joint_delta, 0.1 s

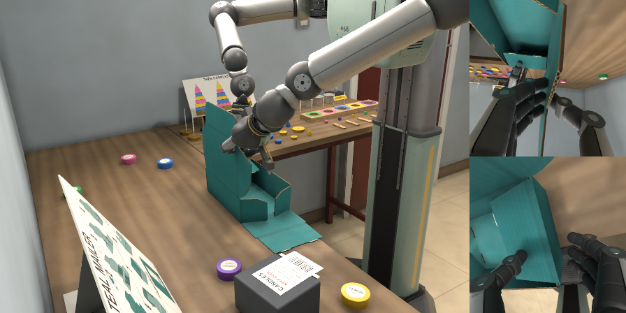R joints 86 36 -113 110 -52 -20 -98, 499 -105 78, 22 18 -96, -21 -95 -23, 58, tips 0 -39 145, 23 36 147, 0 37 146, -23 36 147. L joints 96 41 -124 85 -15 40 -26, 606 94 205, 0 -79 -61, 100 1 -1, 0, tips 0 7 142, 23 -7 146, 0 -9 146, -23 -10 146. Torso joints 832. Base. Camera 1042 947 566, -42 -83 -37, -88 47 -5

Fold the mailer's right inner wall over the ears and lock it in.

R505501492497518506421494t500506500i500497500m500497500r500497500 L497499500500499498502500t500490496i500502499m500505498r500510496 B500500500
